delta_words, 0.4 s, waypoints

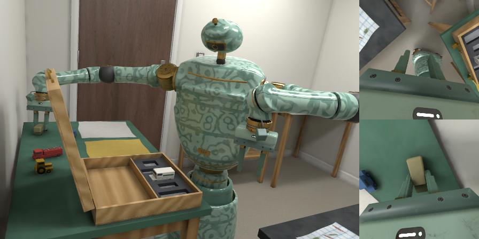R -577 436 1188, 2 98 -19, -99 1 -10, 30. L 244 326 734, 0 100 -1, -92 0 40, 44. Base. Camera 464, 3 26 96, 99 -12 0

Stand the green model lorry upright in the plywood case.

R right 20 up 62 away 11 ccw 19 tipleft 1 close 2 L right 0
